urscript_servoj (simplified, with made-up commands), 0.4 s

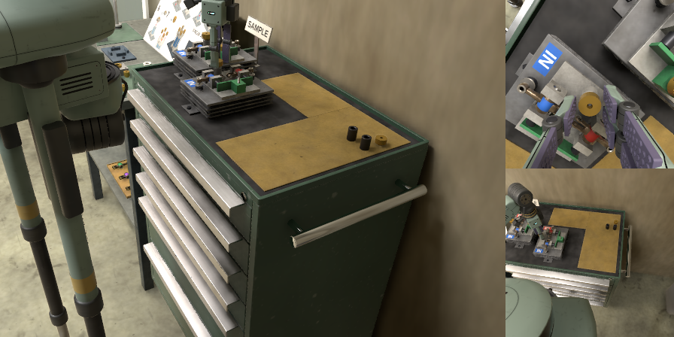R joints -75 115 63 110 56 104 -165, 605 74 100, 0 0 -100, 87 49 0, 31. Torso joints 619. Base. Camera -111 -817 545, 57 60 -56, 74 -67 5
servoj([-1.3029, 2.0117, 1.1059, 1.9164, 0.9844, 1.8086, -2.8731])
rq_move(188)
set_torso([0.619])
set_base([0.000, 0.000, 0.0000])

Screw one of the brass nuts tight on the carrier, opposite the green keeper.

servoj([-1.2536, 1.9266, 1.0560, 1.9154, 1.0360, 1.8913, -2.3659])
rq_move(222)
